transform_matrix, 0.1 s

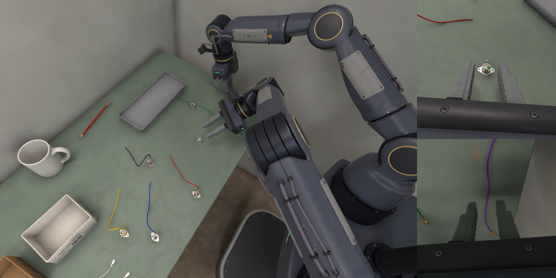R 577 -325 894, -30 -2 -95, 9 -100 -1, 24. L 531 -105 908, 51 59 -63, 75 -66 -1, 30. Camera 359 269 1548, 21 -47 -86, -84 -53 8
right matrix: 0.949 0.087 -0.302 0.577 0.085 -0.996 -0.018 -0.325 -0.302 -0.008 -0.953 0.894; gripper: 0.024
left matrix: 0.417 0.754 0.508 0.531 0.472 -0.657 0.588 -0.105 0.777 -0.006 -0.629 0.908; gripper: 0.030

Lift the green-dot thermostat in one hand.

right matrix: 0.948 0.083 -0.307 0.577 0.078 -0.997 -0.027 -0.325 -0.309 0.002 -0.951 0.893
left matrix: 0.355 0.822 0.445 0.533 0.516 -0.569 0.641 -0.110 0.780 0.002 -0.626 0.898
